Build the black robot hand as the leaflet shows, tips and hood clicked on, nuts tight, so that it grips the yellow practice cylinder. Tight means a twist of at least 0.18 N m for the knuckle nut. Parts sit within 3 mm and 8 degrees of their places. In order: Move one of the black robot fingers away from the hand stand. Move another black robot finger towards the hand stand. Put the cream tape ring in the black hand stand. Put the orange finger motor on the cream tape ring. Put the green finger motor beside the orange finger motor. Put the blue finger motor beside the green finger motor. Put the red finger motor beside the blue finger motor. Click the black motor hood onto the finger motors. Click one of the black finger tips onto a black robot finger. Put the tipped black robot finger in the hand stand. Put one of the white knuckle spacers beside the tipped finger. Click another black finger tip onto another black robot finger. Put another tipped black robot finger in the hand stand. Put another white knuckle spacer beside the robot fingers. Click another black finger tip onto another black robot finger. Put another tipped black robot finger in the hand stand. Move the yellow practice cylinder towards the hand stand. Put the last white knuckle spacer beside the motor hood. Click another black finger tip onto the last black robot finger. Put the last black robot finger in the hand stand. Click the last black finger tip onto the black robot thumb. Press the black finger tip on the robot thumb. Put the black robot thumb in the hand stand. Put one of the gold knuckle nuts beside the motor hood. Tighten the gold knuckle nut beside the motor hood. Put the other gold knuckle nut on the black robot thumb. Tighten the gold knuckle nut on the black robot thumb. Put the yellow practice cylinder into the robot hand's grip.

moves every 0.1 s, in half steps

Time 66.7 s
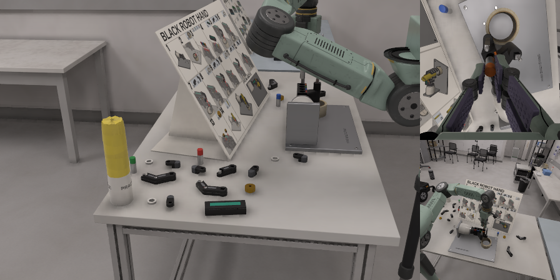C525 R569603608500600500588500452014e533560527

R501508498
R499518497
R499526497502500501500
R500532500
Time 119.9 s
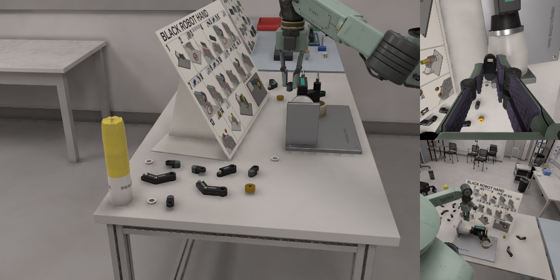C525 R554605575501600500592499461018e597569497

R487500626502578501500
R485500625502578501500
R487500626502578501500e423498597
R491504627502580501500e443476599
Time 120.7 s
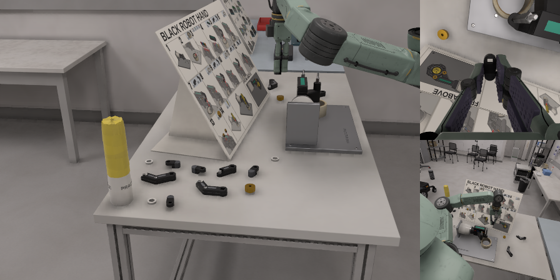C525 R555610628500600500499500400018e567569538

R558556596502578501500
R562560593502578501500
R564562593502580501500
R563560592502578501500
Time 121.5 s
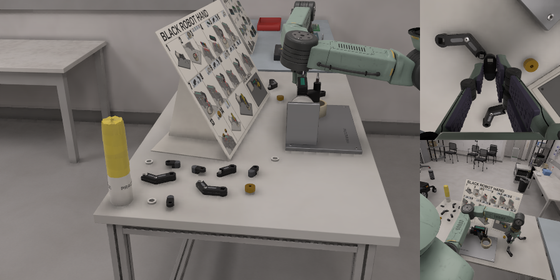C525 R580635665500600500411500455018e560584576

R520520530502526501500
R510508515
R502502504500502500500
hold
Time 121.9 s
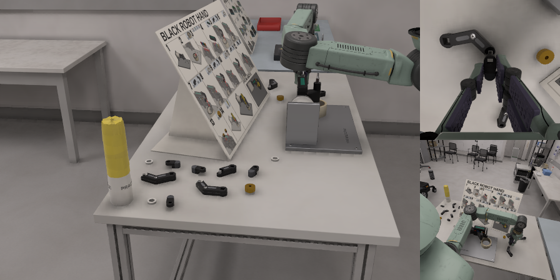C525 R582636668500600500408500462018e560585580

hold
R500500500
hold
R500502500
R500508500
R501516498500502500500
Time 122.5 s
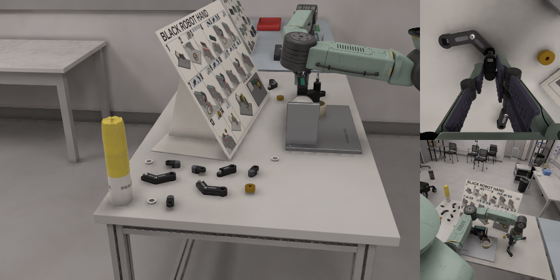C525 R582637668500600500408500462018e560586580

R501522498
R501524498
R500526500
R500524500
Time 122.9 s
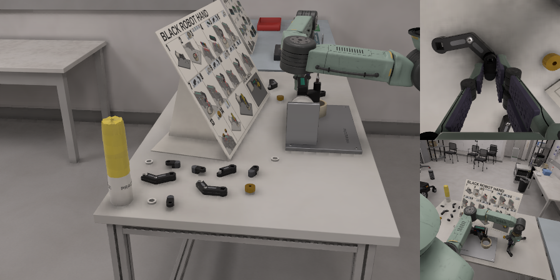C525 R582643667500600500407500462018e560588580

R500522500
R500520500
R500518500
R500514500
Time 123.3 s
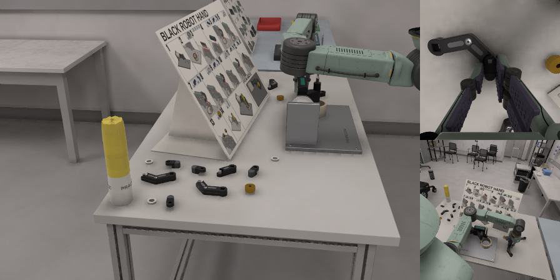C525 R582645667500600500407500462018e560590580

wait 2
R500506500
R500496500
R500488500
R500482500
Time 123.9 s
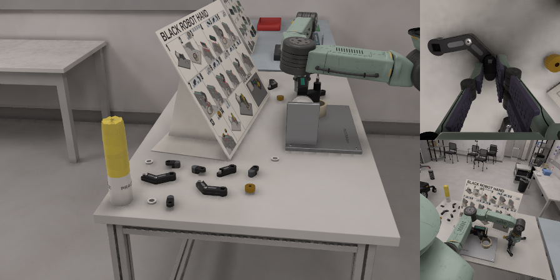C525 R582643667500600500407500462018e560589580

R500486500
hold
hold
hold
R500504500
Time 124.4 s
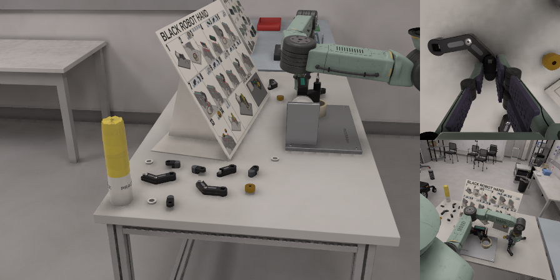C525 R582642667500600500407500462018e560588580

R499510497
R499512497
R500512500500500500515
R500508500500500500510
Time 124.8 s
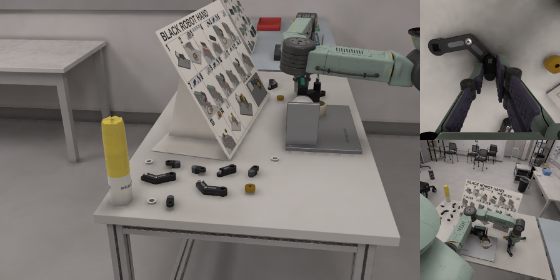C525 R582644667500600500407500462020e560589579

hold
hold
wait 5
R498500499
hold
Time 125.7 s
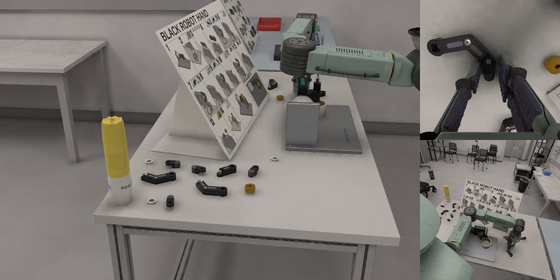C525 R582644667500600500407500462028e560589579

hold
hold
R500490500
R502478501
R504466500500492500500
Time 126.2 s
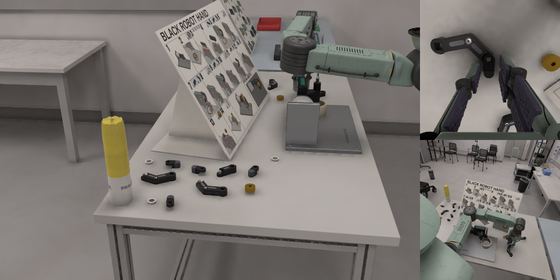C525 R582641667500600500408500462028e560588579

R507460500500482500512
R511462497500462500500
R518472497500444500500
R525488496500426500500
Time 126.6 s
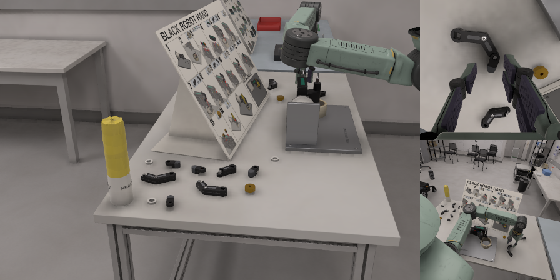C525 R584635666500600500421500439040e560583580

R531498495500416500500
R531504495501408498500
R531504495501406498500
R531504495498406499500
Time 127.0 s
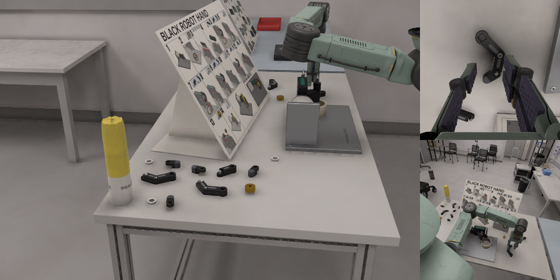C525 R592635665500600500484500401040e561579580

R531504495500408500500
R526502494501416498500
R524502495501430498500
R515502497500450500500
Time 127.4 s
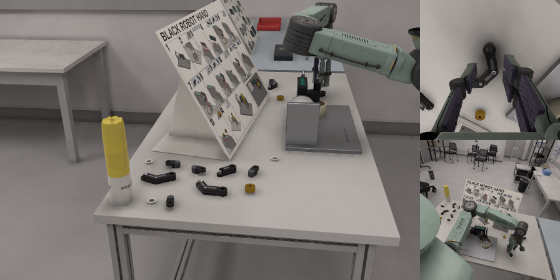C525 R597636664500600500541501409040e562574580

R512502500500468500500
R505502499500484500500
hold
hold
hold
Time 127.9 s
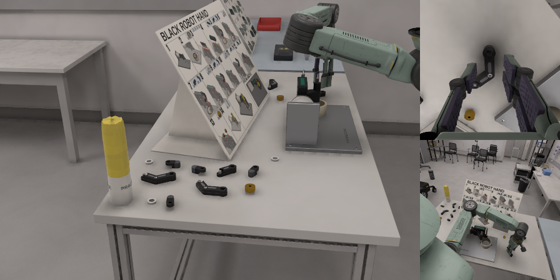C525 R598636664499600500550501414040e563573581

R501510503499502497500
R502522504
R502534504
R501540503
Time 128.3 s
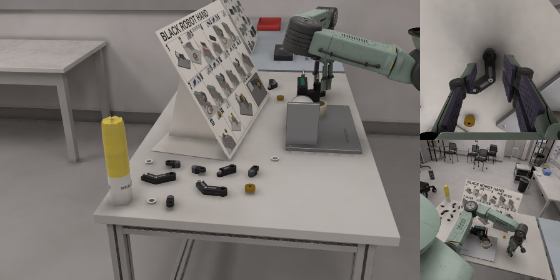C525 R598639665501600500550500413040e562576582

R500536500
R500526500
R500514500
hold
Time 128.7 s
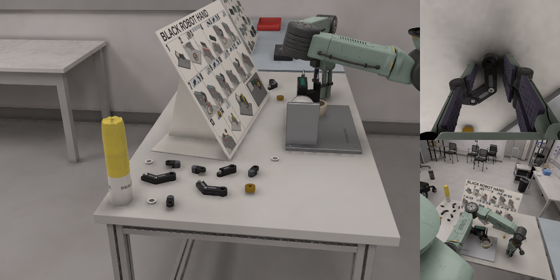C525 R599646665501600500549500413040e562578582

R500500500
R500498500500500500461
hold
hold
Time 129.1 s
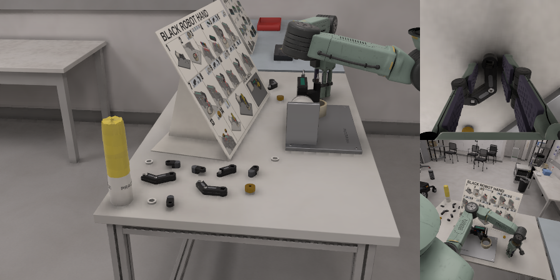C525 R599646665501600500549500413032e562578582

hold
hold
hold
hold
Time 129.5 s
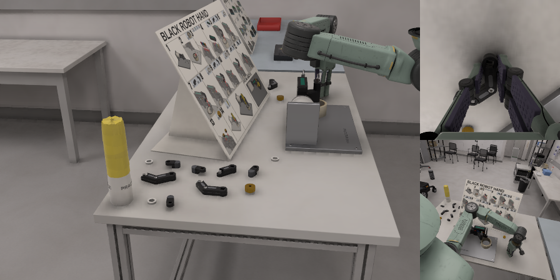C525 R599646665501600500549500413021e562578582

hold
R500490500
R500478500
R499462497500496500500
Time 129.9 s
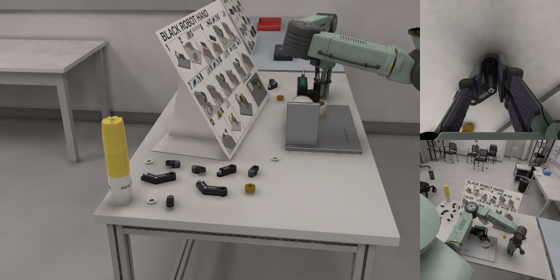C525 R598644665501600500549500413021e562577582

R497450494500486500500
R492442486500468500500
R489442480500450500500
R484446472498430499500
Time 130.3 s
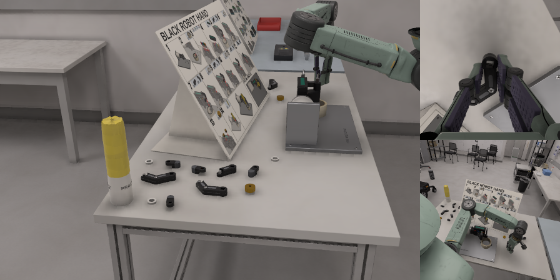C525 R597633663500600501564500423021e563570577

R481454466498418499500e501482462
R478456462497412501500e498494460
R479456460497408501500e502486457
R481458461500408500500e502490457
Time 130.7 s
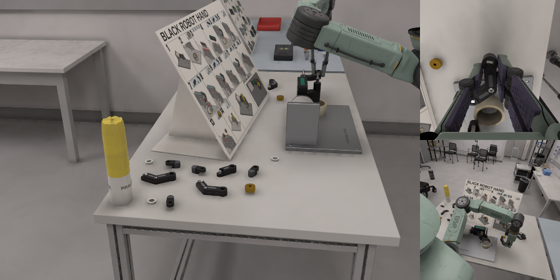C525 R593622654501600500599499483021e564566568

R481458461500408500500e505484455
R478458462498408499500e511478458
R478456462497406501500e510482459
R478458462497408501500e512478459
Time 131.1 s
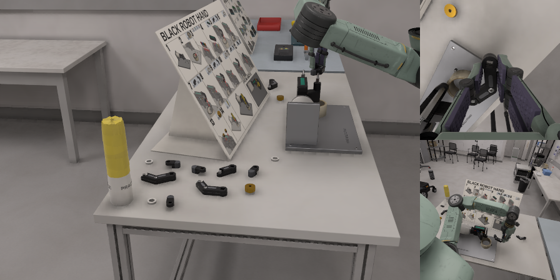C525 R588612645500600500586500550021e565563558

R478458462498408499500e510488459
R479456460498406499500e513484457
R481458461500408500500e513486461
R481458461499408502500e515482462
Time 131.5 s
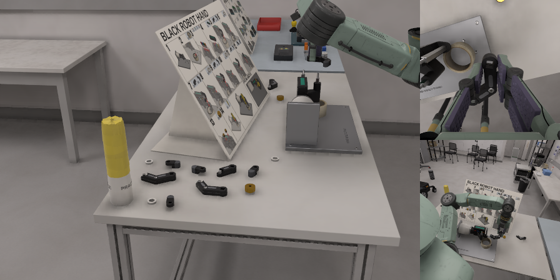C525 R584603637500600501534499594021e568559549

R478462462498408499500e520476461
R476472461498408499500e518486462
R477484459498408499500e521488456
R477500456498406499500e514502455
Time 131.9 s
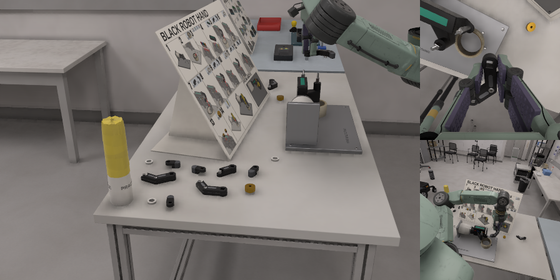C525 R579597628501600500466500594021e572556540

R476512454498408499500e514506452
R477520459500418500500e520498454
R482522464499430502500e526488459
R487516474497452501500e520488473
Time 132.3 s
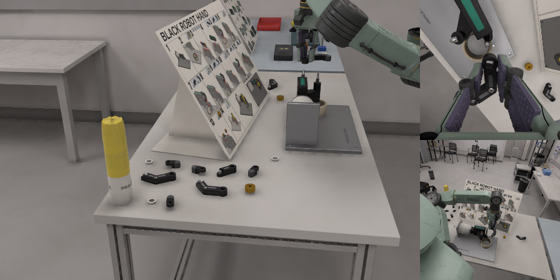C525 R574600619500600500418500557021e577555530

R491510483500470500500
R495504493500484500500
hold
hold
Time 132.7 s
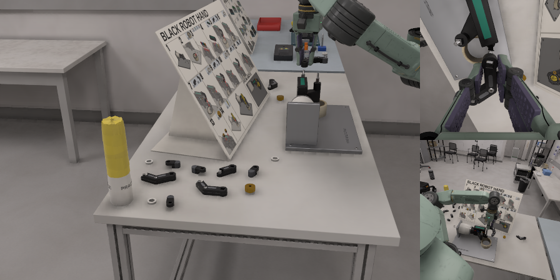C525 R573602617500600500410500544021e579554528

hold
R498504499
R498510499
R498520499
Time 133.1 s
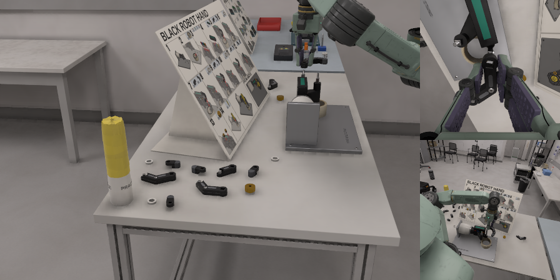C525 R573603617500600500410500544021e578554528

R498526499
R499528497502500501500
R501526498
R500518500
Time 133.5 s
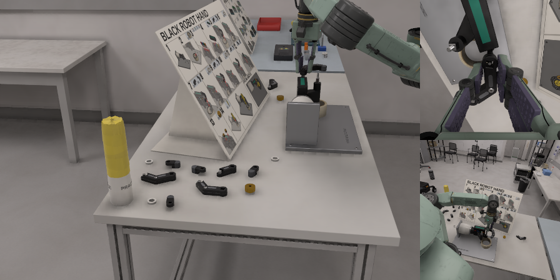C525 R573609617500600500410500544021e578557527

R500510500
R500504500
hold
hold
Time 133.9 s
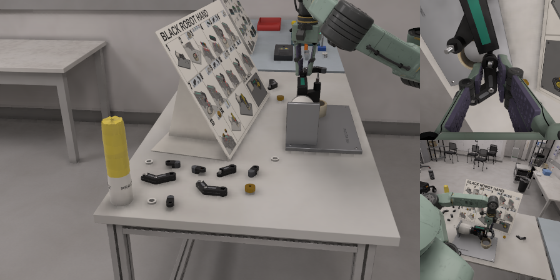C525 R573610617500600500410500544021e578557526

R500512500
R500528500
R499548502
R502562501e487526499
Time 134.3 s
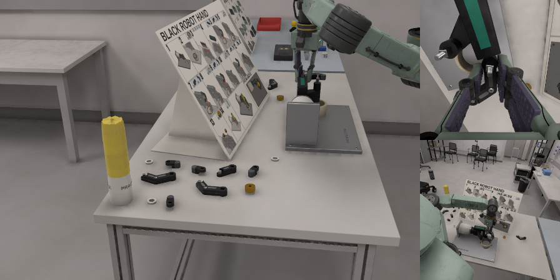C525 R573616617500600500410500544021e577559526

R500568500e485532498
R499560502
R500542500
R502522501
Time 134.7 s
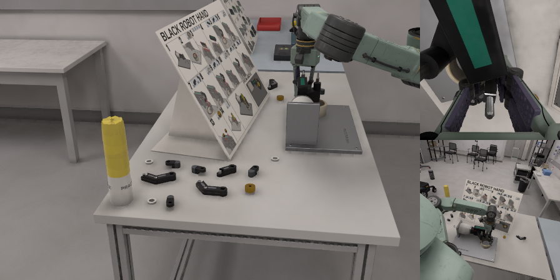C525 R573629617500600500410500544021e574564526

hold
R499502502
hold
hold
R502502501500500500515
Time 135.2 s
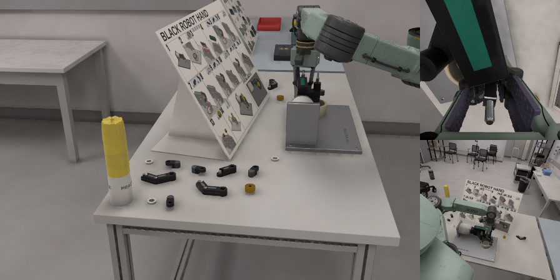C525 R573629617500600500410500544021e574565526

R502502501500500500509
R500500500
hold
hold
hold
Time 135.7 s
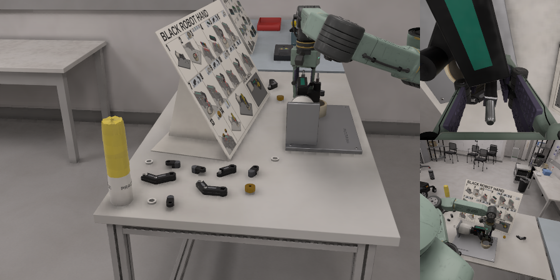C525 R573630617500600500410500544030e574565526

R500490500
R500478500
R500456500
R500434500500500500508
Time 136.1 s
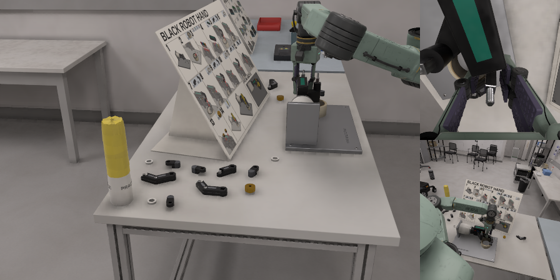C525 R573626617500600500410500544030e575562526

R500410500
R497394498e516466505
R492390493e516468505
R484398484e519470499
